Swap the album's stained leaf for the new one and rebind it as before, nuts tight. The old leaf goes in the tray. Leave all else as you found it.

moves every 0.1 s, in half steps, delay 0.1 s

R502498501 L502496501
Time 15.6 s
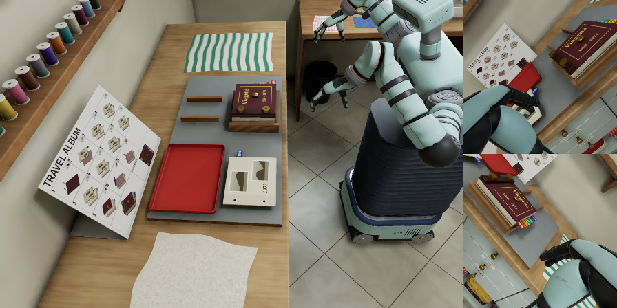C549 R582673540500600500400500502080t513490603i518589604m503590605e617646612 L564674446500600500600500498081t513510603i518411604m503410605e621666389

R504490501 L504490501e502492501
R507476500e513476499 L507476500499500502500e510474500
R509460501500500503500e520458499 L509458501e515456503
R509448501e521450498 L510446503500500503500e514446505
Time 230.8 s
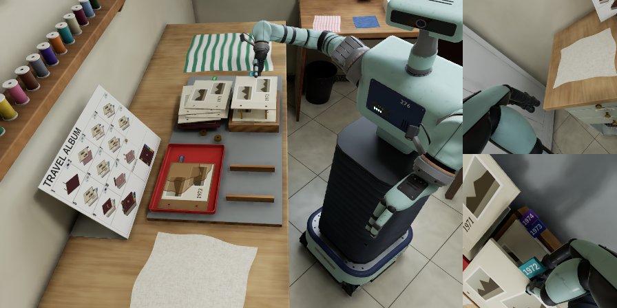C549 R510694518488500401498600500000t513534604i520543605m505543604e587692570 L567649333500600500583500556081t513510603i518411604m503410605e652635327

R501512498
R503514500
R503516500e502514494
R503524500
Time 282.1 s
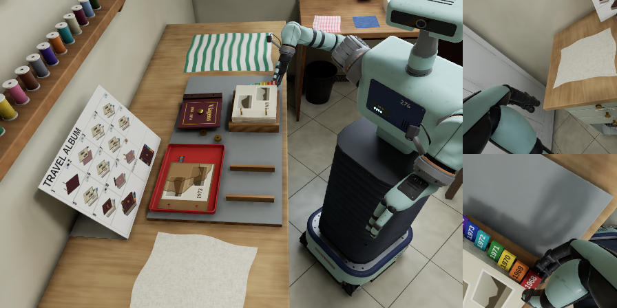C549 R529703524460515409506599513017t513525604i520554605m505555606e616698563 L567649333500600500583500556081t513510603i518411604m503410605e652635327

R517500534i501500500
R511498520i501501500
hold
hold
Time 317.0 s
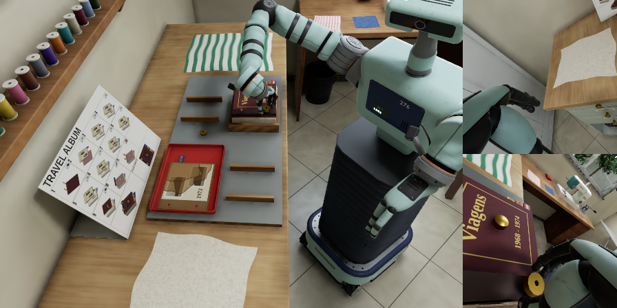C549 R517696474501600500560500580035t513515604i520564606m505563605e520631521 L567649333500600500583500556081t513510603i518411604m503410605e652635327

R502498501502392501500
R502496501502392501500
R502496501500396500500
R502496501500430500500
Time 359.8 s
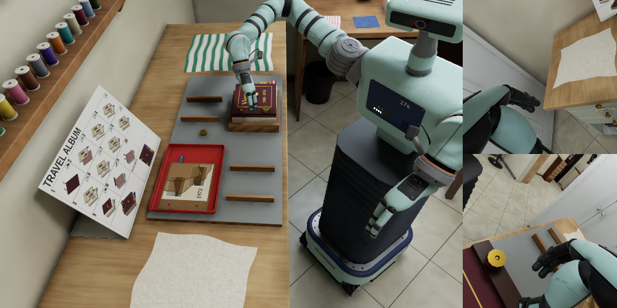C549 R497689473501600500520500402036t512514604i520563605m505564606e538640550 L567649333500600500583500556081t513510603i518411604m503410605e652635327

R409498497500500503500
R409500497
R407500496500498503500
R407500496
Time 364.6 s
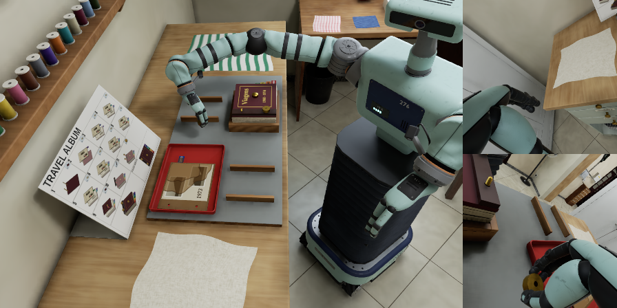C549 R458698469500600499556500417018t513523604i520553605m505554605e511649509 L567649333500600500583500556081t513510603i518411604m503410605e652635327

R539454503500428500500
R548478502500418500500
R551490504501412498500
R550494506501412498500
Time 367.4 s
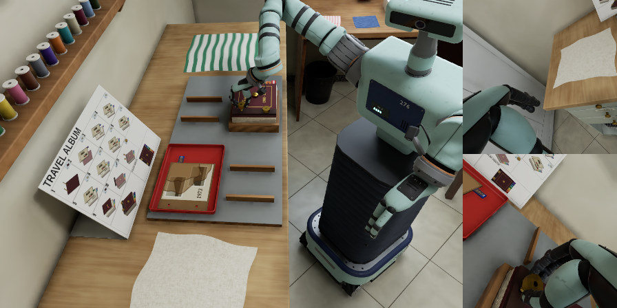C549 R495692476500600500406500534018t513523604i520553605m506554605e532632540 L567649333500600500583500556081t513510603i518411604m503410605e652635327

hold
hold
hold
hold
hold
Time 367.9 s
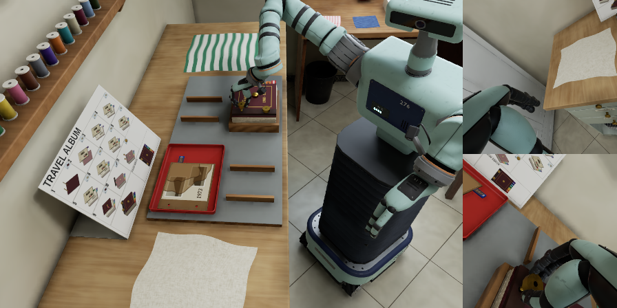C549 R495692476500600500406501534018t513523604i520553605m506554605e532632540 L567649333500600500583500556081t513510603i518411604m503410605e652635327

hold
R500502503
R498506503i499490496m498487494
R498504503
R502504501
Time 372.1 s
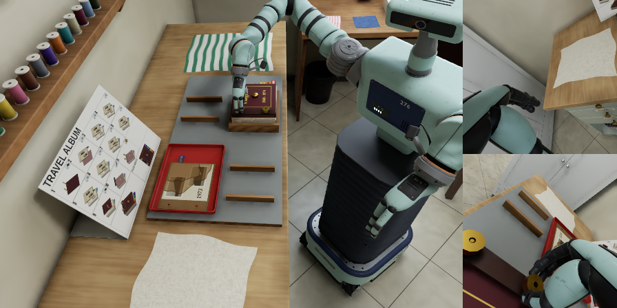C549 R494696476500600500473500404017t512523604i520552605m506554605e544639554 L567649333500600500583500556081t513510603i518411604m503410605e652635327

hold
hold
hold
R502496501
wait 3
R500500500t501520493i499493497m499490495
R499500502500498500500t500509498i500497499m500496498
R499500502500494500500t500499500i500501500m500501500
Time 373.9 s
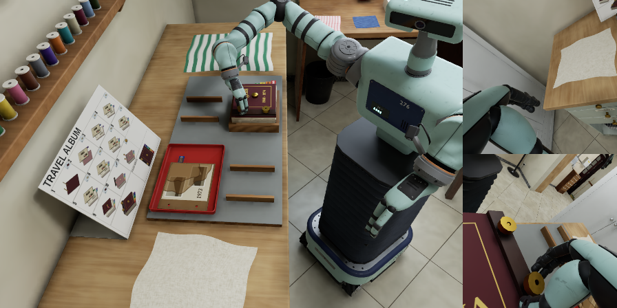C549 R494696476499600500553500415035t512515604i520562605m506562605e530643543 L567649333500600500583500556081t513510603i518411604m503410605e652635327

R503496500503394500500t500501500e443508428
R503496500503394500500
R503496500503396500500
R503498500504396501500e469482429
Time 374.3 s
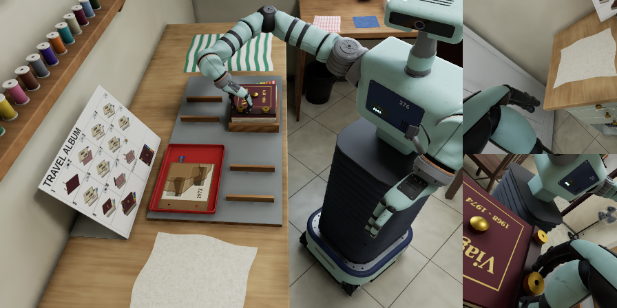C549 R494696476499600499595500470035t512515604i520563605m506563605e521644532 L567649333500600500583500556081t513510603i518411604m503410605e652635327

R503496500503394502500
R503494500503394502500
R503496500503394502500
R503496502503394502500
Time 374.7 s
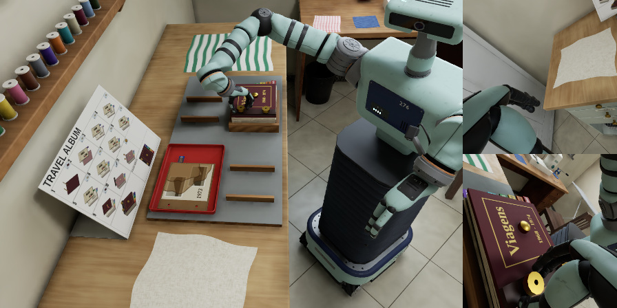C549 R494696476500600499588501548035t512516604i520563605m506563605e517638520 L567649333500600500583500556081t513510603i518411604m503410605e652635327

R503496502502394501500
R502496501502394501500
R502496501502396501500
R502496501502396501500
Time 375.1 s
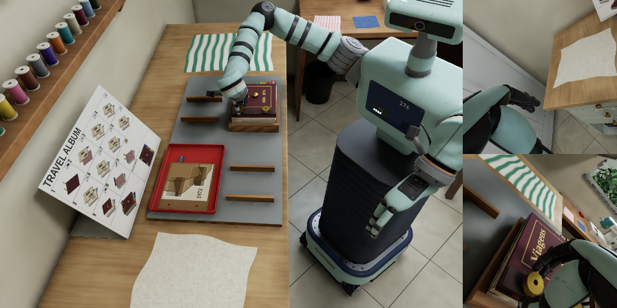C549 R494696476500600499524501597035t512516604i520563605m506563605e519631516 L567649333500600500583500556081t513510603i518411604m503410605e652635327

R502498501502396501500
R503498502500396500500
R503496502500396500500
R503496502500398500500
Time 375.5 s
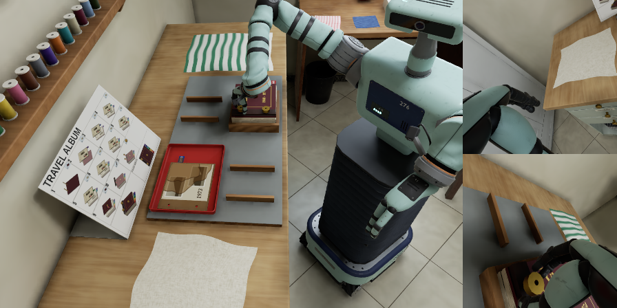C549 R494696476499600500446500584035t512516604i520563605m506563605e524628525 L567649333500600500583500556081t513510603i518411604m503410605e652635327

R503498502500404500500
R502498501500442500500
R502496501500482500500
R500498500
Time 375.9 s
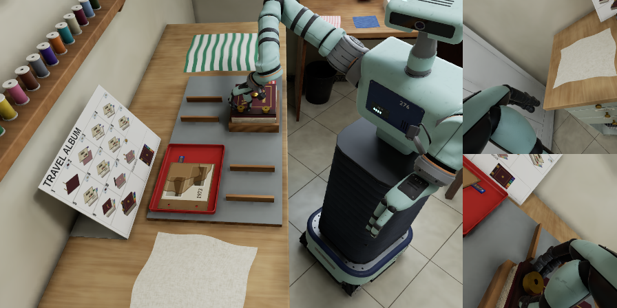C549 R494696476499600501406499533035t512516604i520563605m506563605e531633539 L567649333500600500583500556081t513510603i518411604m503410605e652635327

hold
Rt500503500i500498500m500498500
Rt500505500i500496500m500496500
Ri500496500m500496500
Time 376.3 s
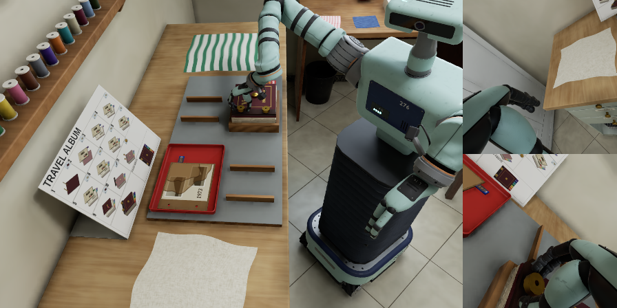C549 R494696476499600501406499533034t512516604i520563605m506563605e531633540 L567649333500600500583500556081t513510603i518411604m503410605e652635327

Rt500504500i500496500m500496500
Rt500504500i500496500m500496500
Rt500504500i500496500m500496500
Rt500504500i500496500m500495500
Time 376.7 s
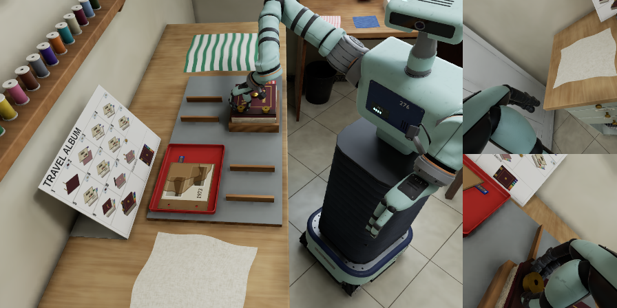C549 R494696476499600500406499533023t513522604i520557605m505557605e531633540 L567649333500600500583500556081t513510603i518411604m503410605e652635327

Rt500499500i500496500m500501500
Rt501508498i499497499m500496498
Rt502517495i499493498m499492497
R504496501500504500500t502521493i498492497m499490496
R502496501498524499500t501516495i499494498m500492497
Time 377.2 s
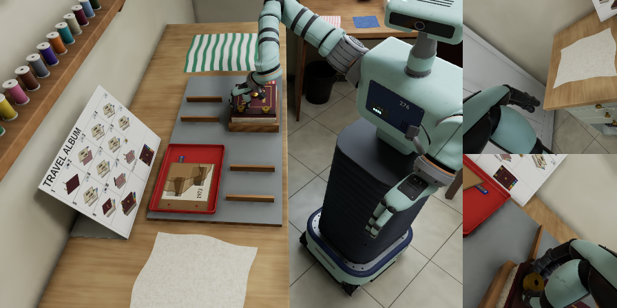C549 R494696476500600500406499535018t513524604i520555605m505556605e531633539 L567649333500600500583500556081t513510603i518411604m503410605e652635327

R502496501498548499500i499492498m500491497
R502496501498578499500t501516495e467470432
R500496503500604500500
R502496501500614500500t501517494
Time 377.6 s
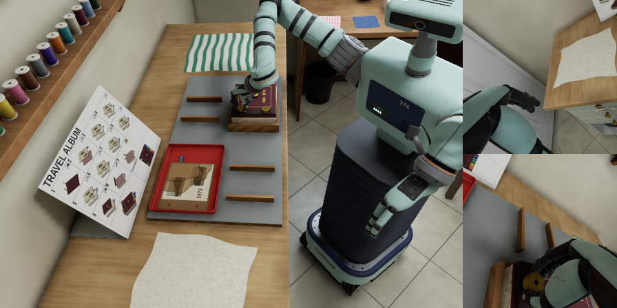C549 R494696476500600499431501573018t513524604i520555605m505556605e527630531 L567649333500600500583500556081t513510603i518411604m503410605e652635327

R503498500500614500500t501520493i498491497m499490496
R503496502501612498500t502522492i498490497m499488496
R503496502501612498500t502523491i498489496m500488495
R503498502500614500500
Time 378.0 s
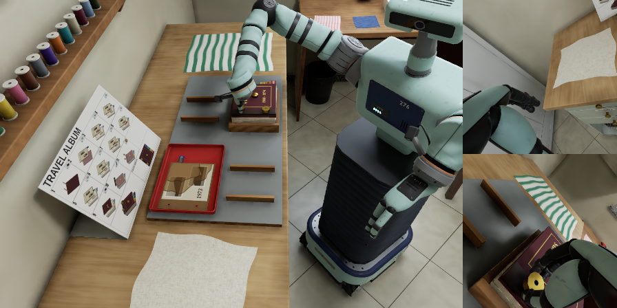C549 R494696476500600499513501599018t513524604i520555605m505556605e520629517 L567649333500600500583500556081t513510603i518411604m503410605e652635327

R503498502500614500500
R504498501500612500500
R504498501500614500500
R503496502500614500500
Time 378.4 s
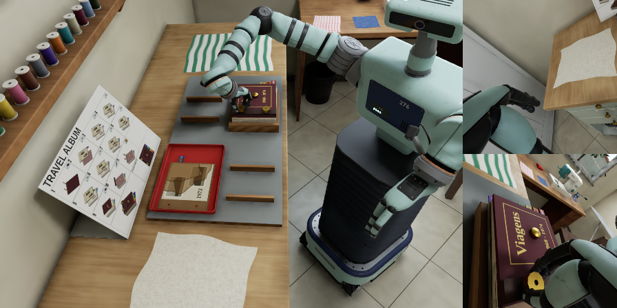C549 R494696476500600499585500552018t513524604i520554605m506555605e517636518 L567649333500600500583500556081t513510603i518411604m503410605e652635327

R503498502500614500500
R503498502500614500500
R504496501499614502500e537506568
R503498500499614502500
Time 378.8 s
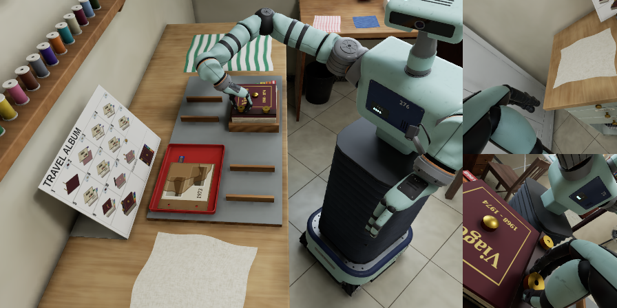C549 R494696476500600500590500457018t512524604i520554605m506556605e523644534 L567649333500600500583500556081t513510603i518411604m503410605e652635327

R503498500497614500500
R503496500497616500500
R503498500500616500500
R502498501500614500500
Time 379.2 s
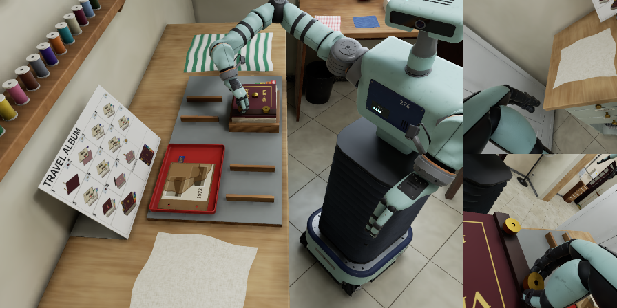C549 R494696476501600501523500403018t512524604i520554605m506556605e536641549 L567649333500600500583500556081t513510603i518411604m503410605e652635327

R503496500499606502500
R501496498498564503500
R501496498498520503500
hold
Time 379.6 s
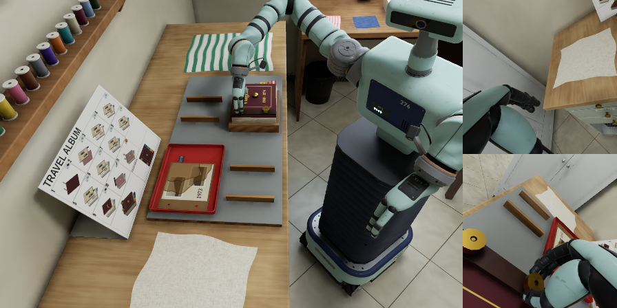C549 R494696476501600500472500404018t512524604i520554605m506556605e544638554 L567649333500600500583500556081t513510603i518411604m503410605e652635327

R501496498499500502500
R503496500
hold
Rt502518494i499493498m499491497
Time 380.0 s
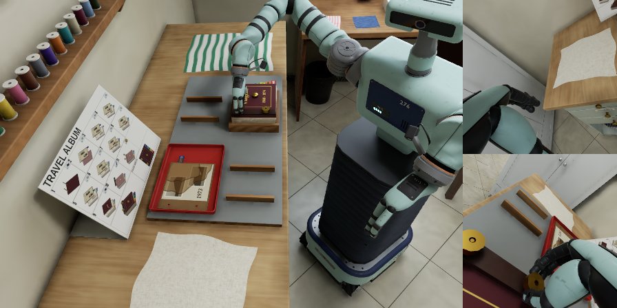C549 R494696476501600499471499404018t512524604i520554605m506556605e545638554 L567649333500600500583500556081t513510603i518411604m503410605e652635327

Rt501506498i500498499m500497499
R503496500502496501500t500499500i500501500m500501500
R503496500502494501500t500499500i500501500m500501500
R503496500499490502500t500499500i500502500m500502500
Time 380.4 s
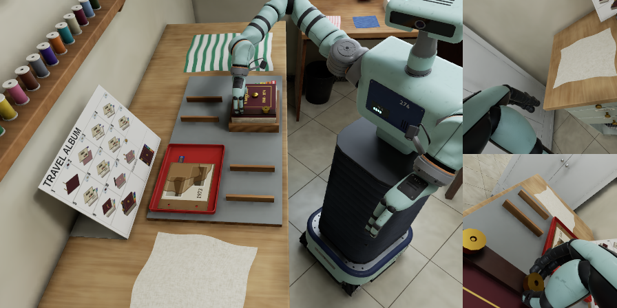C549 R494696476500600500474500403022t512522604i520556605m506557605e544638554 L567649333500600500583500556081t513510603i518411604m503410605e652635327

R503498500499478502500t500498500i500502500m500502500
R502498501500464500500t500494500i500506500m500505500
R502498501500436500500t500493500m500505500
R502498501502408501500t500495500i500504500
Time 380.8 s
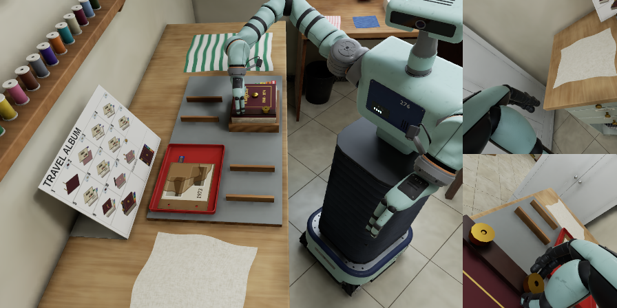C549 R494696476500600499505499400031t512517604i521561605m506561605e540640551 L567649333500600500583500556081t513510603i518411604m503410605e652635327

R500498500502396501500i500502501
R501498498500396500500e434514438
R503496500500396500500m499500500
R503494500502394501500
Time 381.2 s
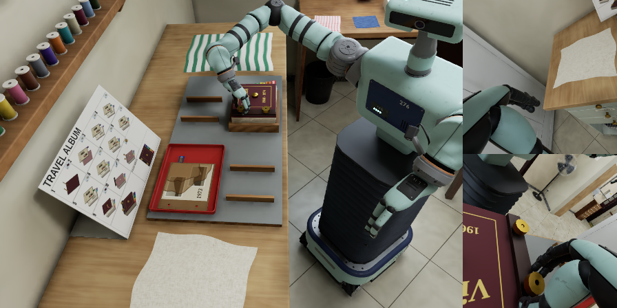C549 R494696476500600498568499426035t512515604i521563606m506563605e530643543 L567649333500600500583500556081t513510603i518411604m503410605e652635327

R504498501502394501500
R503498500503394502500t500501500i499501500
R503498500503394502500e468482428
R503496500503396502500
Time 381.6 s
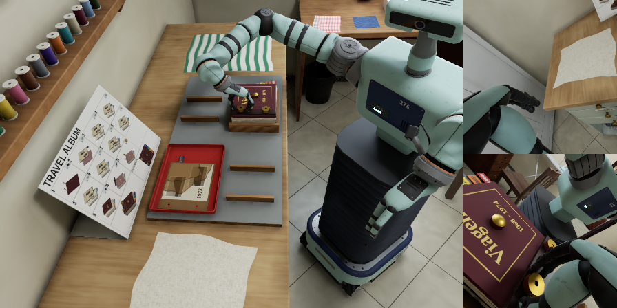C549 R494697476500600498600500509035t512515604i520563606m505563605e518642526 L567649333500600500583500556081t513510603i518411604m503410605e652635327

R503494500503396502500
R503496500503394502500
R502498501503394502500
R502496501502394501500
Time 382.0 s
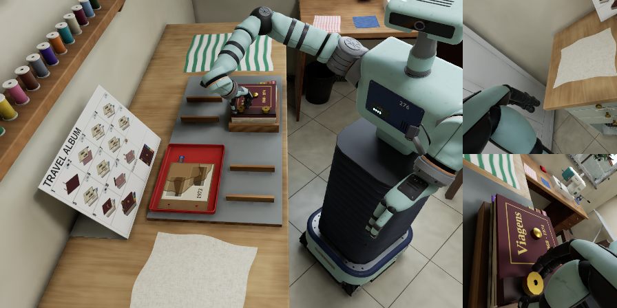C549 R494696476501600499563501578035t512516604i520563606m505563605e517635517 L567649333500600500583500556081t513510603i518411604m503410605e652635327

R502496501500394503500
R502496501500394503500
R502496501500396503500
R502496501499396502500
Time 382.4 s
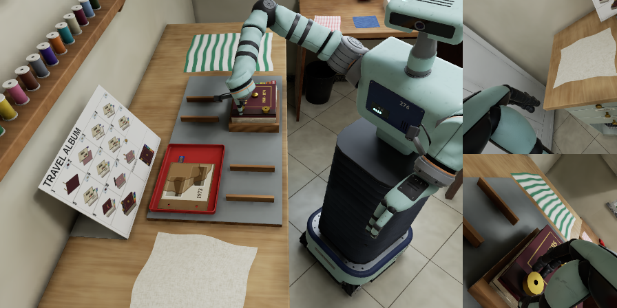C549 R494696476500600499485501599035t512516604i520563606m505563605e521629519 L567649333500600500583500556081t513510603i518411604m503410605e652635327

R502498501500396500500
R502498501500396500500
R502496501499398502500
R502496504499404502500
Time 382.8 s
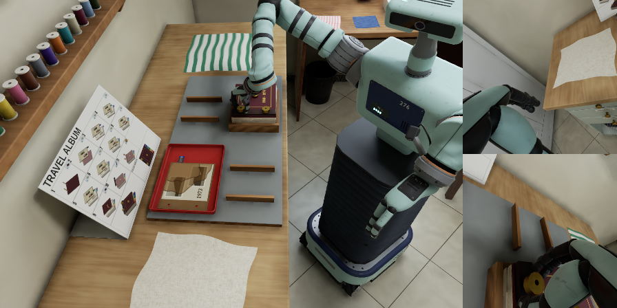C549 R494696476501600499424501565035t512516604i520563606m505563605e525629529 L567649333500600500583500556081t513510603i518411604m503410605e652635327

R503498502499442502500
R502498501499482502500
hold
hold
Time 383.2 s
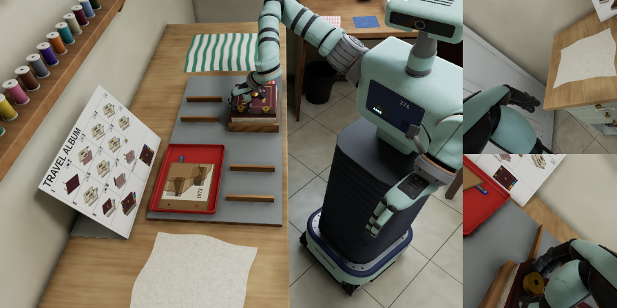C549 R494696476499600499406500534035t512516604i520563606m505563605e531634540 L567649333500600500583500556081t513510603i518411604m503410605e652635327

Rt500503500i500496500m500497500
Rt500505500i500494500m500495500
Ri500494500
Rt500504500i500494500m500495500
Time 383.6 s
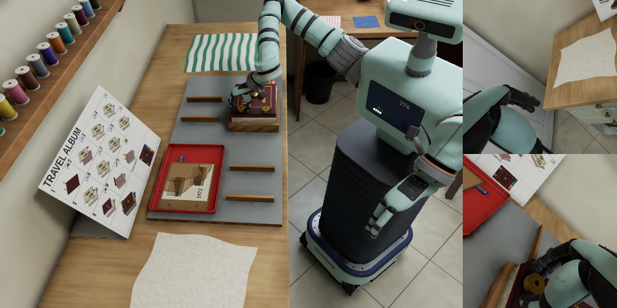C549 R494696476500600499406500534026t512519604i520558606m505559605e531634540 L567649333500600500583500556081t513510603i518411604m503410605e652635327

Rt500504500i500494500m500495500
Rt500504500i500498499m500495500
Rt500504500m501500500
Rt501505499i500495499m500497499
Rt501513496i499490498m500493497
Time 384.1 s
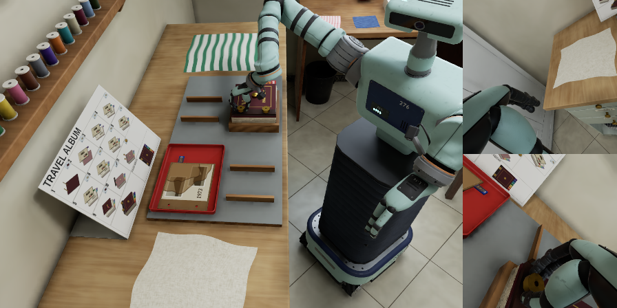C549 R494696476500600499406500534021t512522605i520556605m505556606e531634540 L567649333500600500583500556081t513510603i518411604m503410605e652635327

Rt502521492i498486496m499488495
R502496501500504500500t502522492i498486496m499487495
R503496502501524498500t502523492m500487495
R503496502501548498500
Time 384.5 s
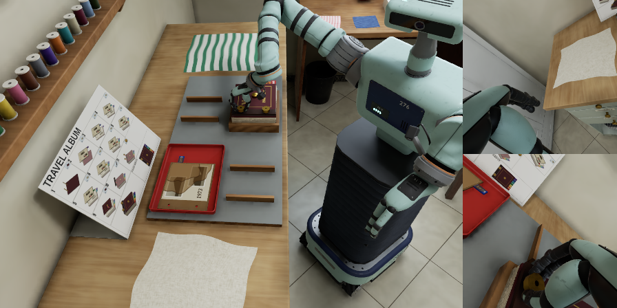C549 R494696476500600499406500535018t513524604i520553605m505555605e531633539 L567649333500600500583500556081t513510603i518411604m503410605e652635327

R502498501501578498500m500488495e465472429
R502498501501602498500t503523491
R503496500502612501500
R504498501502614501500
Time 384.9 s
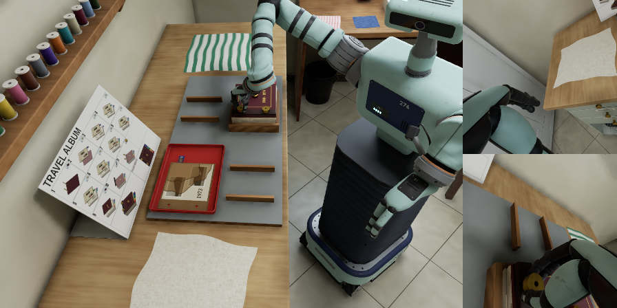C549 R494696476501600500450501586018t513524604i521553606m505555605e522628522 L567649333500600500583500556081t513510603i518411604m503410605e652635327

R503498502500614500500
R503498502500614500500
R504498501501614498500
R503498500500612500500
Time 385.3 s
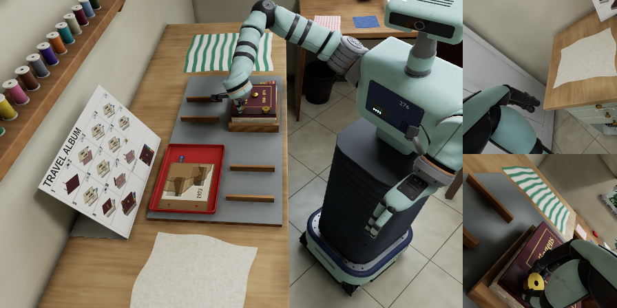C549 R494696476500600500536500593018t513524604i521553606m505555605e518633516 L567649333500600500583500556081t513510603i518411604m503410605e652635327

R502498501500612500500
R503498502500614500500i497486495
R503498500500614500500
R503498500500614500500
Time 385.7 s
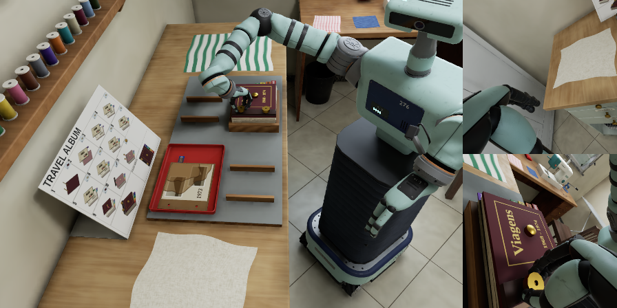C549 R494696476501600500591499542018t514524604i521553606m505555605e517639520 L567649333500600500583500556081t513510603i518411604m503410605e652635327

R503498502502614501500
R502498501502614501500
R503498500499614502500e548494571
R503498500499614502500
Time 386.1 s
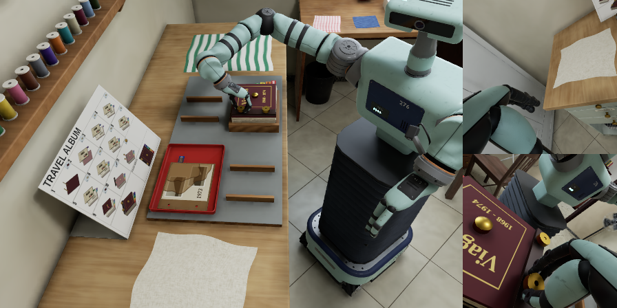C549 R494697476501600501585500447017t514524604i521553606m505555605e525644538 L567649333500600500583500556081t513510603i518411604m503410605e652635327

R502498501500616500500
R502498501500616500500
R502498501499614502500
R502498501499606502500
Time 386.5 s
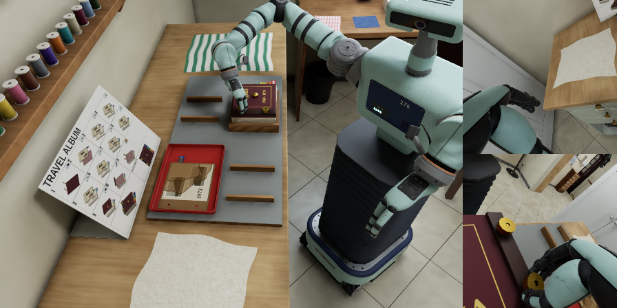C549 R494697476501600501512501401017t514524604i521553606m505555605e540640551 L567649333500600500583500556081t513510603i518411604m503410605e652635327

R503496500499566502500
hold
R502498501499502502500
hold
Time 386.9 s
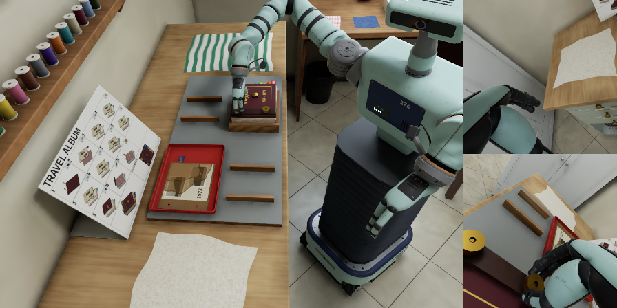C549 R494697476501600500472500404017t513523604i521553606m505555605e544638554 L567649333500600500583500556081t513510603i518411604m503410605e652635327

hold
Rt501518494i498491497m500491497
R502498501502498501500t500506499i499497499m500497499
R502498501502494501500t500499500i500501500m500501500
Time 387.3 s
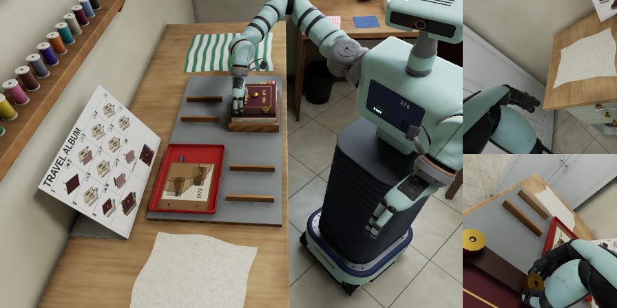C549 R494697476501600500473500404018t513523604i521553606m506555605e544638554 L567649333500600500583500556081t513510603i518411604m503410605e652635327

R502498501500490500500t500499500i500501500m500501500
R502498501500480500500t500499500i500501500m500502500
R502498501500464500500t500498500i500502500m500502500
R502498501500434500500t500495500i500507500m500505500
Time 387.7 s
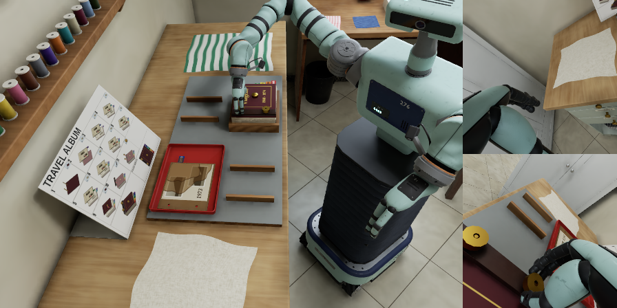C549 R494697476501600500481500402022t514521604i521555606m505557605e543639553 L567649333500600500583500556081t513510603i518411604m503410605e652635327

R502498501500408500500t499492500i499509500m500506500
R503496500500396500500t499495500i499506500
R503496500500394500500t499498500e435516439
R503496500500396500500i500500499
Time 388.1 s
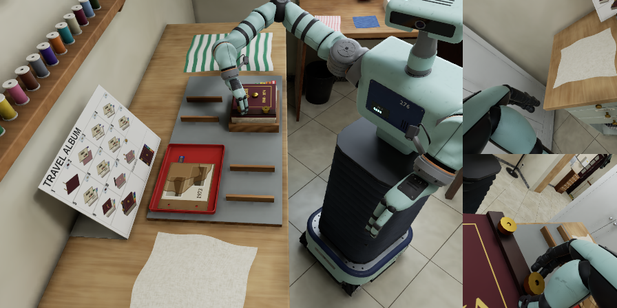C549 R494697477500600500552500415035t513515604i520563606m505563605e530643543 L567649333500600500583500556081t513510603i518411604m503410605e652635327

R503496500500396500500
R503496500502394501500
R503496500502394501500
R503496500503396500500
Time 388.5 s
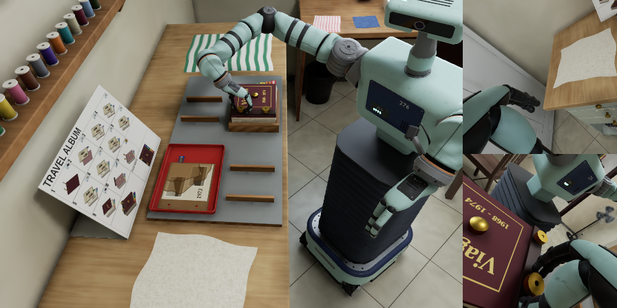C549 R494697477500600499595499469035t512515604i520563605m505563605e521645532 L567649333500600500583500556081t513510603i518411604m503410605e652635327

R503498500502396501500e477470432
R501496498502394501500
R503494500502394504500
R503496500502394504500
